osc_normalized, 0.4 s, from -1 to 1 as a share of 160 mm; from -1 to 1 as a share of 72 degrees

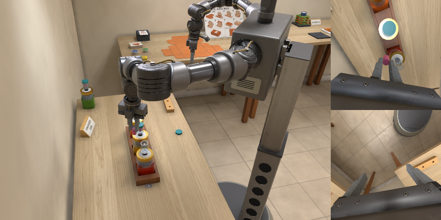R 491 -338 1091, 0 0 -100, -34 94 0, 110. L 418 458 1092, 1 0 -100, -99 -16 -1, 18. Base. Camera -130 1229 1832, 38 -73 -57, -88 -47 1

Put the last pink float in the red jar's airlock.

[0.000, 0.000, 0.000, 0.000, 0.000, 0.000, -1.00, -0.301, 0.073, 0.077, -0.004, -0.002, 0.006, 0.76, 0.000, 0.000, 0.000]
